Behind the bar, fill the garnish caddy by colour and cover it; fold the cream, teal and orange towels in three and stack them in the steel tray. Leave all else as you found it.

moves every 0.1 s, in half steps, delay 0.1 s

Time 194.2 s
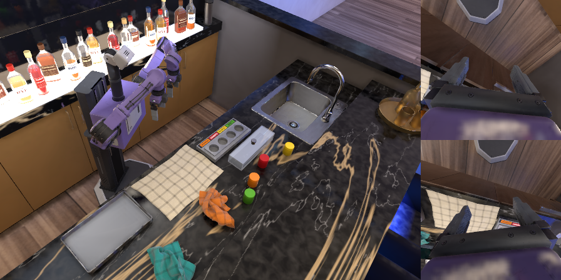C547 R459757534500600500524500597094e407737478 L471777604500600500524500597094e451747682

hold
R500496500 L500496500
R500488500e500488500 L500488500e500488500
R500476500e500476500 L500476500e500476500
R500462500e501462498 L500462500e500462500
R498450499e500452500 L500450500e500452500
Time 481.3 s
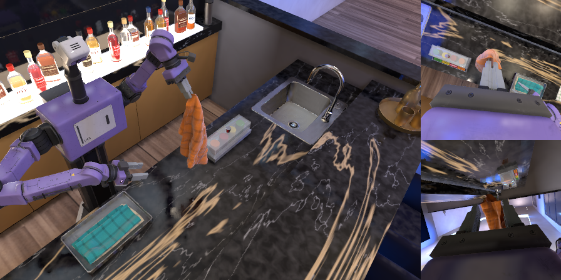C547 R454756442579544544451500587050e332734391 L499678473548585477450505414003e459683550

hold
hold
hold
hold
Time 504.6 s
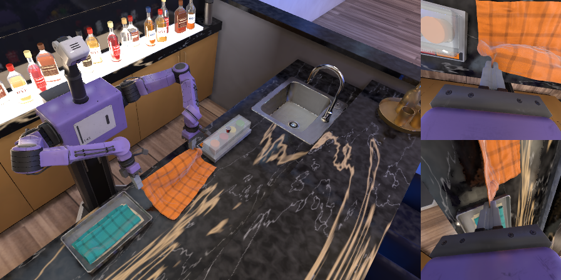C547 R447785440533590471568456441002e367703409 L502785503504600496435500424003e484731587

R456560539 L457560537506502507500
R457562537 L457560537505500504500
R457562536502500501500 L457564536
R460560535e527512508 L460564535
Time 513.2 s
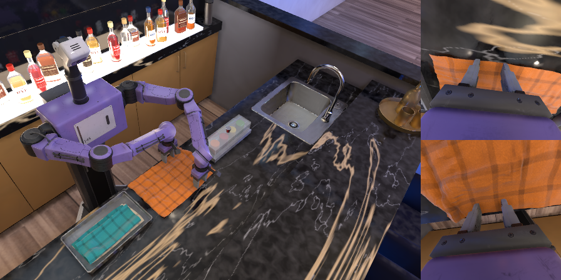C547 R472812504500600500435500424045e410747448 L516812467500600500435500424048e491741545

R498508499 L498510499500500500497
R500508500 L500510500500500500496
R500508500500500500503
R500508500500500500503 L499508502501500503503
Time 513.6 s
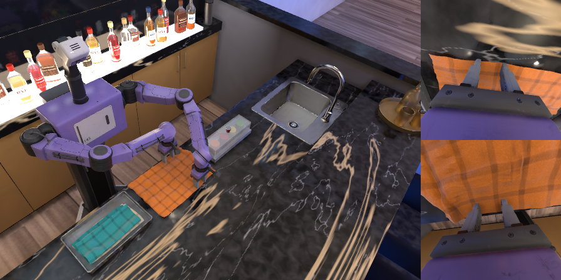C547 R472812504501600500435500424045e410747448 L515812467501600500435500424044e491741545

R500506500
R500506500500500500490 L502510501502500501490
R500506500500500500490 L502510501502500501490
R503506499500500500493 L502508501500500500493
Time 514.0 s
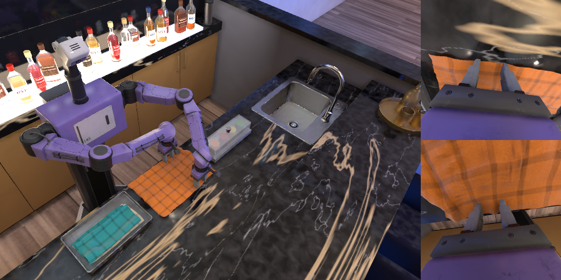C547 R472812504501600500435500424038e410747448 L515812467500600500435500424037e491741545

hold
R503506499
hold
R503506499500500500490 L502510501502500501490
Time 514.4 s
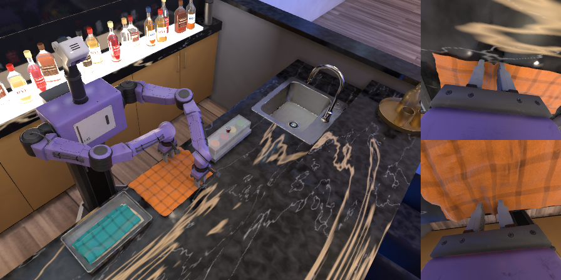C547 R472812504501600500435500424031e410747448 L515812467500600500435500424030e491742545

R503506499500500500490 L501510503502500501490
R503506499500500500496 L502510501502500501496
hold
L502508501
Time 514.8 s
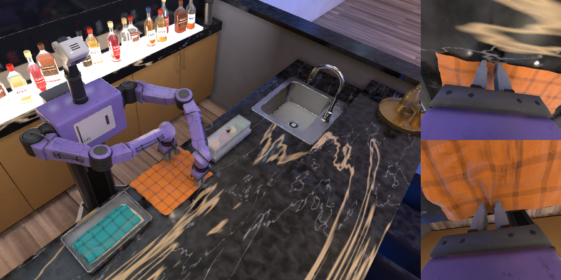C547 R472812504501600500435500424017e410747448 L515812467500600500435500424017e491741545

hold
R503508499500500500491 L502510501500500500492
R503508499500500500491 L502510501500500500492
R503506499
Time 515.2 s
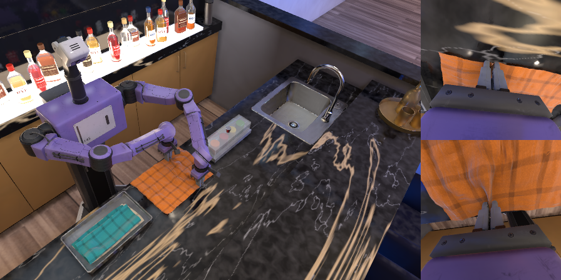C547 R472812504501600500436500424008e410747448 L515812467500600500435500424009e491741545

hold
hold
hold
R503508499
L501508503
R503506499
L501510503
hold
hold
R503508499
hold
R503506499
hold
hold
hold
R503508499
hold
hold
R503506499
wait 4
R503508499
hold
hold
R503506499
hold
hold
hold
R503508499
hold
hold
R503506499
hold
hold
hold
R503508499
hold
hold
R503506499
hold
hold
hold
R503508499
R503508499500500500495
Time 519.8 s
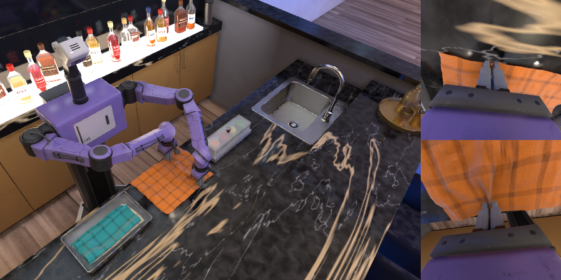C547 R472812504501600500436500424007e410747448 L515812467501600500435500424009e491741545

hold
R503506499
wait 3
L503502499500500500500
hold
L503502499500500500495
hold
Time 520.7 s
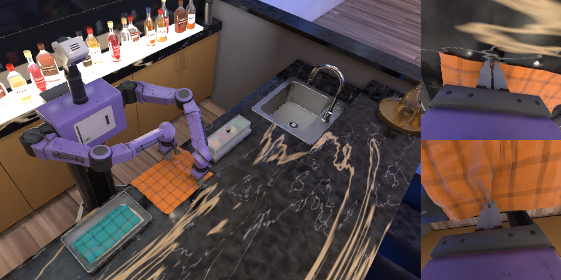C547 R472812504501600500436500424003e410747448 L515812467501600500435500424008e491741545

hold
hold
hold
L502502501500500500490
L502502501500500500510
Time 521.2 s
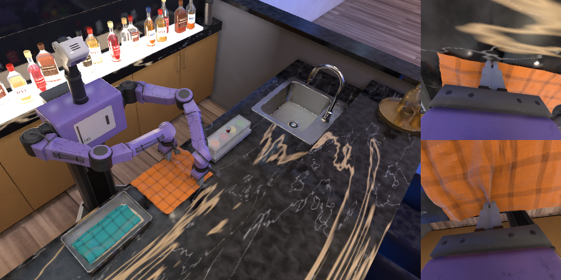C547 R472812504501600500436500424003e410747448 L515812467501600500435500424003e491741545

hold
hold
hold
L501502498500500500494
L501502498500500500494
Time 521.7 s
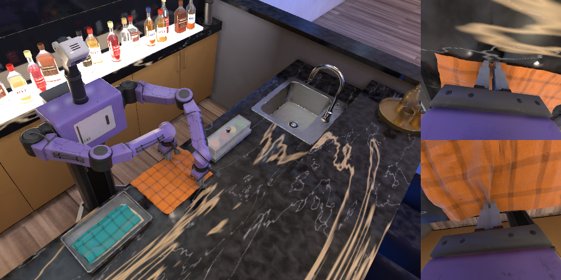C547 R472812504500600500436500424003e410747448 L515812467501600500435500424013e491741545

L501502498500500500494
hold
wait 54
L503502499501500503500
hold
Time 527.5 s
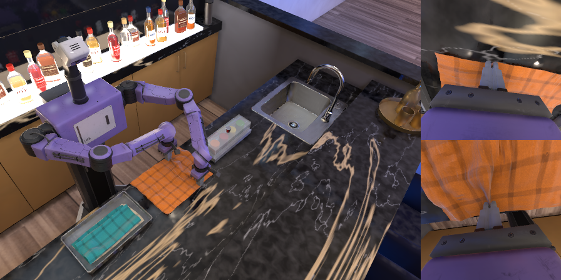C547 R472812504500600500435500424003e410747448 L515812466501600500435500424003e491741545

L503504499
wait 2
R498490495 L499490497
R493470490 L496474494
R489440482499502502500 L491448485
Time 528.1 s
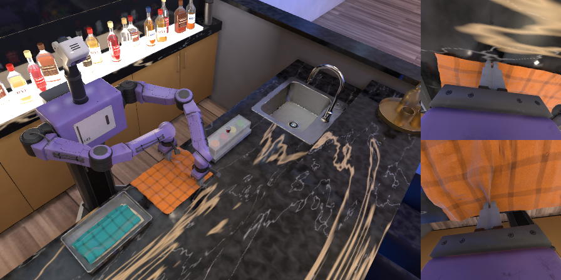C547 R472812504501600500436500424003e410747447 L515812466500600500435500424003e491741545

R482418477 L485424476
R478406470 L479410469
R475404467 L478406466
R475406462 L478408461
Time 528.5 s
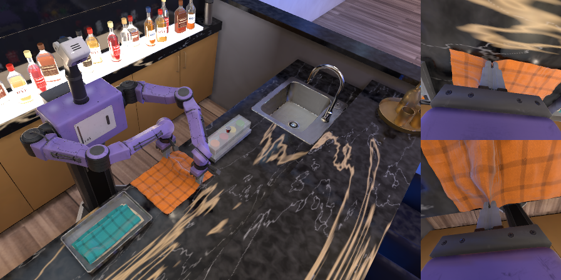C547 R470801500500600500435500424003e408741443 L514802463500600500435500424003e490736543

R476408461500498500500 L479410460500498500500
R474410455498498499500 L476410456498498499500
R472412454496498498500 L473412453497498497500
R470414451496498498500 L471412452497498497500
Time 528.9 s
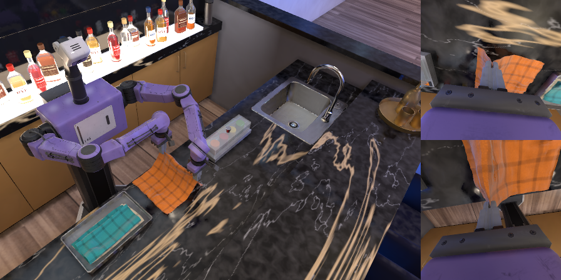C547 R466785494501600500435500424003e405732436 L510787457500600500436500423003e488729538

R470414451497498497500 L471414452497498497500
R467416448497498497500 L472416454497498497500
R464418449497496497500 L472418456497496497500
R460420449496496498500 L470420460497494497500
